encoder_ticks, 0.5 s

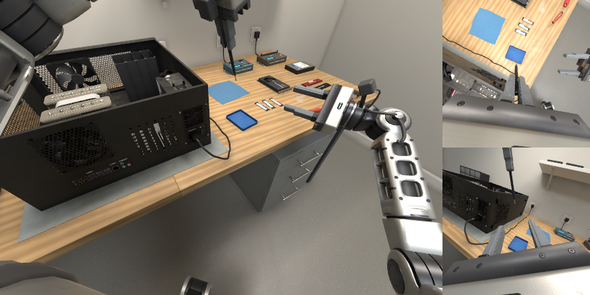R joints 37 13 -9 79 -84 66 -94, 577 -61 165, 32 95 0, 82 -28 51, 50. L joints 106 28 -79 76 -94 90 20, 576 122 288, 41 -12 -91, -47 -88 -9, 8. Torso joints 345. Camera 118 20 410, 68 18 -71, 25 -97 0
2465,2194,1943,2949,1094,2804,975,50,3257,2366,1152,2914,981,3075,2270,8,345

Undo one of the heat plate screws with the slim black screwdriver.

2447,2224,1962,2971,1116,2824,979,50,3340,2451,1159,2922,1029,3229,1635,0,345
